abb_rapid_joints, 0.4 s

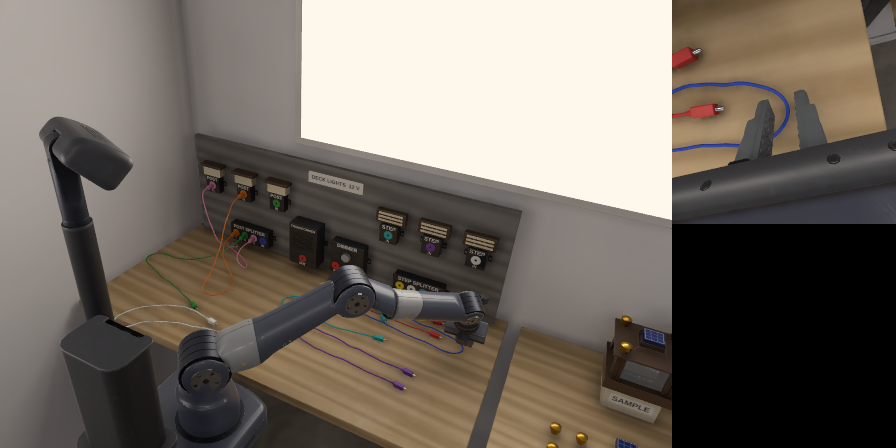R joints 47 72 31 24 60 -58, 613 -480 39, 47 1 -88, 4 -100 1, 22. Torso joints 425. Base. Camera -566 -613 1037, 79 38 -49, 45 -89 4
MoveAbsJ [47.1,71.9,31.0,24.1,59.8,-58.3], vmax, fine, tool0;
g_MoveTo 22.3;
Set_torso [424.5];
Set_base [0.0,0.0,0.0];

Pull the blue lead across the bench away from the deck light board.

MoveAbsJ [46.5,75.0,29.0,24.3,58.9,-58.7], vmax, fine, tool0;
Set_base [0.1,0.1,0.0];
